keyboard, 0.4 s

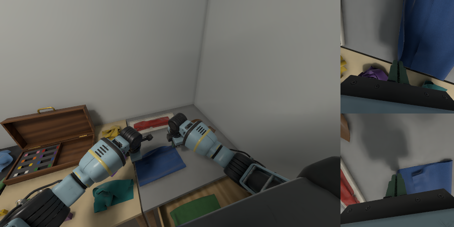R 21 597 483, -7 98 17, 37 18 -91, 3. L -179 597 395, -8 98 19, 37 20 -91, 3. Base. Head -17 37. Camera 1457, 0 60 80, 100 0 0

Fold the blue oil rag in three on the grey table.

R> d9 r12 s22 i9 j3 L> d10 r13 s23 i9 j3
